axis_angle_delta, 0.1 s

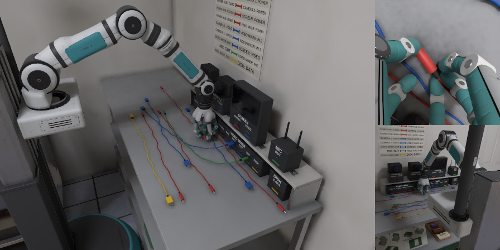R 675 -43 19, 0 0 -100, -1 100 0, 29, tips 0 -45 147, 15 -5 147, 7 8 148, -7 9 148, -34 -11 149. Base. Camera 175 -1010 755, 34 78 -53, 92 -40 0

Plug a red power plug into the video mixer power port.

position: 0.1 0.0 -0.1; rotation: 1.00 0.07 -0.01 0.2; gripper: 1.4; thumb: 0.0 0.1 0.0; index: 0.0 0.0 0.0; middle: -0.2 -0.2 -0.1; ring: 0.2 -0.2 -0.1; little: 0.0 0.0 0.0
base: 0.0 0.0 0.0
